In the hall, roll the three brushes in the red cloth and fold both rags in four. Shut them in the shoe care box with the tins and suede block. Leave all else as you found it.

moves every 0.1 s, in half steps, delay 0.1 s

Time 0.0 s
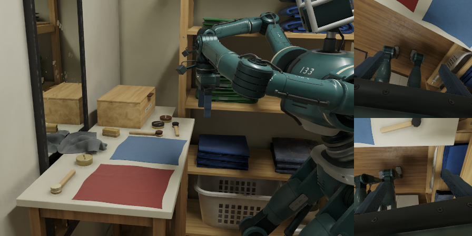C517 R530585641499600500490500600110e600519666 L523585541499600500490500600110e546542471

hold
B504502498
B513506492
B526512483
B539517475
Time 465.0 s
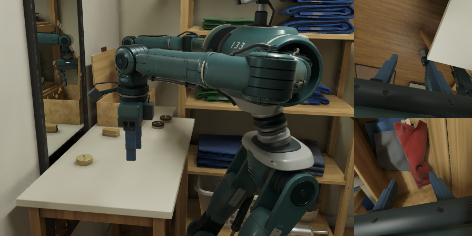C517 R441596687491600502403490523063e516541661 L477584447500600500508500600060e540529406

R511462496499508496500
R507472496500508498500
R503482497
R502492500500502498497
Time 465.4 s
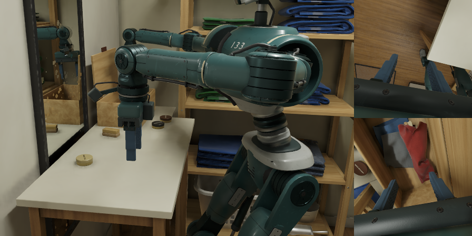C517 R443589686492600502405492529063e517540661 L477584447500600500508500600060e540529406

hold
hold
hold
hold
R499500494500504500500
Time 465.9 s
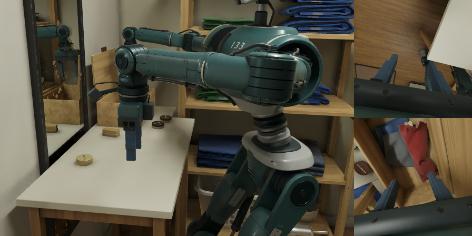C517 R443588686493600502405493529060e517540661 L477584447500600500508500600060e540529406

R497500484498510500500
R497500474498518500500
R494500464500524500500
R493500457500528498500
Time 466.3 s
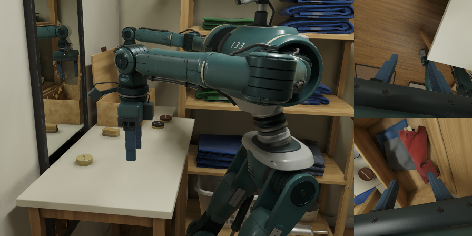C517 R442588681493600502409493540060e518540661 L477584447500600500508500600060e540529406

R492500453498530498500
R492500451498532498500
R494500450498532498500
R494500450498532498500
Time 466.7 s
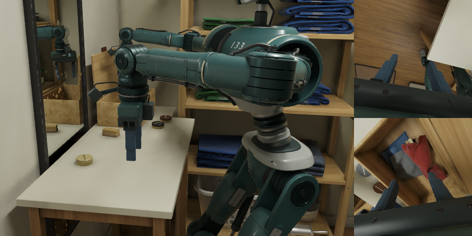C517 R441588671495600501420495560060e517541661 L477584447500600500508500600060e540529406

R492500451498532498500
R492500451498534498500
R491502449498534498500
R493504446498532500500
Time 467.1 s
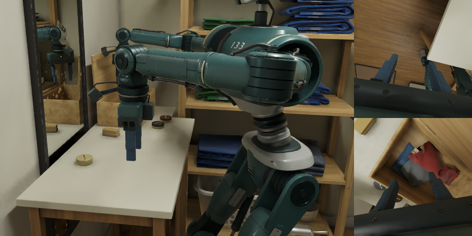C517 R439589660496600501437497578060e515541660 L477584447500600500508500600060e540529406

R492506444500532500500
R492508442500532498500
R491510440500532498500
R493510440498532498500e482500494
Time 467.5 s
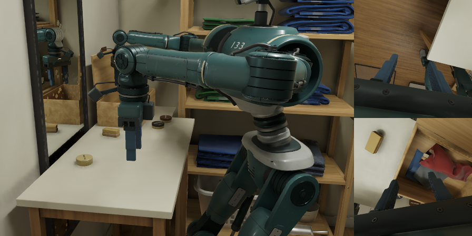C517 R437590648497600501456498590060e512543659 L477584447500600500508500600060e540529406

R493510440498532498500
R491508439500532498500
R491512440500532498500
R491512440500534500500
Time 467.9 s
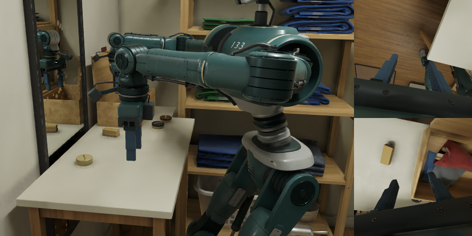C517 R435592635499600500479499598060e507544656 L477584447500600500508500600060e540529406

R493512440500534500500
R492520444500532498500
R492532451498532498500
R493550458498532500500
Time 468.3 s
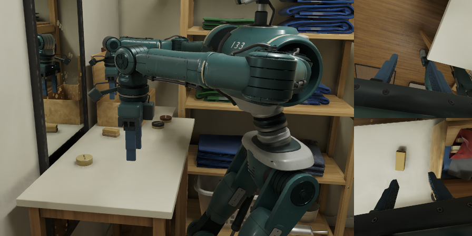C517 R434597624500600500503500600060e502547653 L477584447500600500508500600060e540529406

R495564466500532500496
R494568473500530500500
R493564477500528502500
R494548483500520502500
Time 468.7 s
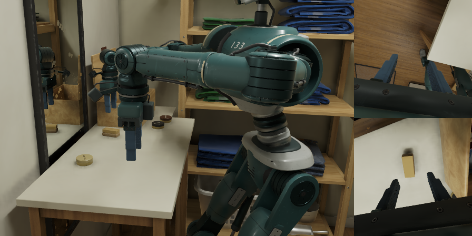C517 R432610617500600500525500597056e499552650 L477584447500600500508500600060e540529406

R498532490500512500500
R499516496500506500500
hold
hold
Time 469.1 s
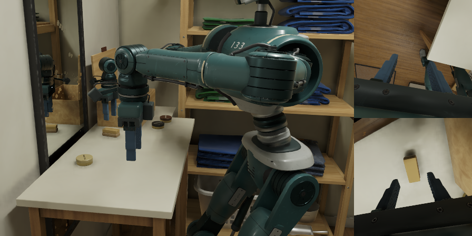C517 R432615616500600500531500595056e498553649 L477584447500600500508500600060e540529406

hold
R500506500
R502514500498502500500
R502528498
R502538498500504500500
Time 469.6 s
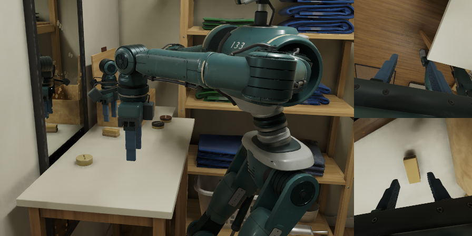C517 R432618616499600499532501595056e498554649 L477584447500600500508500600060e540529406

R502546498
R502550498500502500495
R502548498500502500500
R502544498500502500497
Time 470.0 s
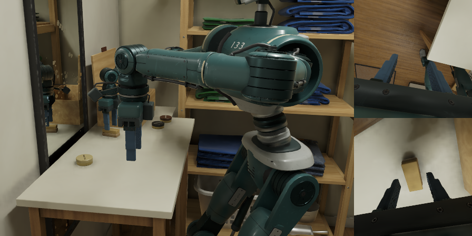C517 R432628615500600500533500594051e498558648 L477584447500600500508500600060e540529406

R500532500
R500522500
hold
hold
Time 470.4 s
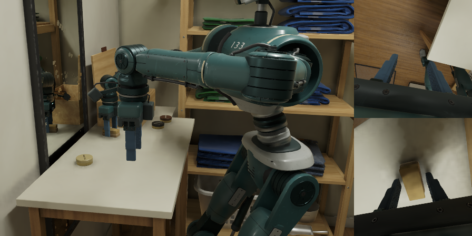C517 R432633615500600500534500594050e497560647 L477584447500600500508500600060e540529406

hold
R500500500500500500495
hold
R500500500500500500495
R500500500500500500495
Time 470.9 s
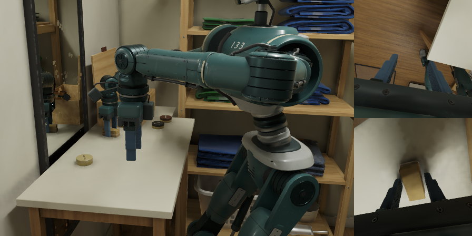C517 R432633615500600500534500594043e497560647 L477584447500600500508500600060e540529406

R500500500500500500495
R500500500500500500495
R500500500500500500495
R500500500500500500495
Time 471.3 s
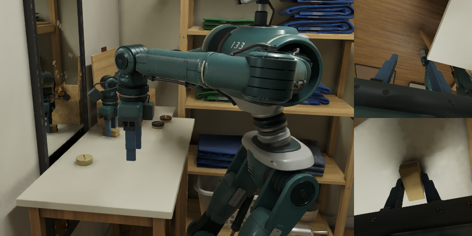C517 R432633615500600500534500594035e497560647 L477584447500600500508500600060e540529406

hold
R500500500500500500495
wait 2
R500490502
R500476502
R500454502e502476510
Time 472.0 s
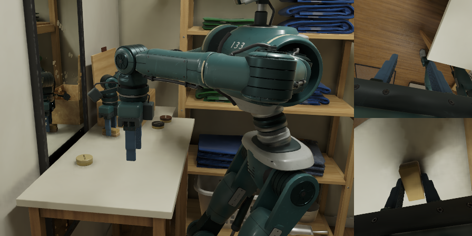C517 R432631616500600500534500594034e498559647 L477584447500600500508500600060e540529406

R500436500
R502424502
R503420503
R504422509
